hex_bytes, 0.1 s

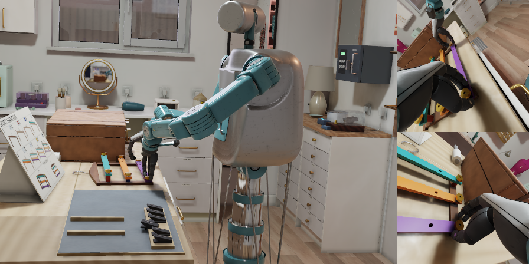R -236 492 2344, 0 100 0, -93 0 36, 34, tips 15 22 124, 23 71 125, 6 71 125. L -161 494 2034, 0 100 0, 33 0 -94, 33, tips 16 -23 124, 24 -71 126, 6 -71 125. Base. Camera 530, 1 15 99, 100 -5 0

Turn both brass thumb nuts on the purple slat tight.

8018017F17FF7FF68CA508008008008008008008008008007FA7F97F87FD7FD728A5B800800800800800800800800800800800800
